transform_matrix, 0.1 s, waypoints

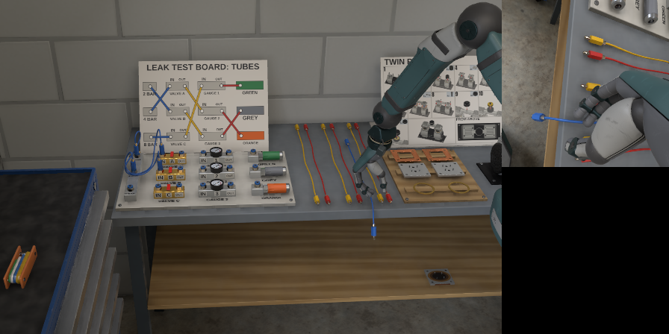R 327 -362 862, -41 24 -88, 70 -53 -47, 26, tips 15 26 124, 24 68 126, 6 68 126. Base. Camera 761 1040 1797, -5 -85 -52, -100 6 0
matrix: 0.578 0.705 -0.412 0.327 0.815 -0.530 0.236 -0.362 -0.052 -0.472 -0.880 0.862; gripper: 0.026; thumb: 0.015 0.026 0.124; index: 0.024 0.068 0.126; middle: 0.006 0.068 0.126
base: 0.000 0.000 0.000

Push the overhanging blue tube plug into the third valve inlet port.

matrix: 0.440 0.815 -0.378 0.336 0.888 -0.456 0.051 -0.346 -0.131 -0.358 -0.925 0.858; gripper: 0.027; middle: 0.007 0.069 0.125
base: -0.001 0.000 0.000
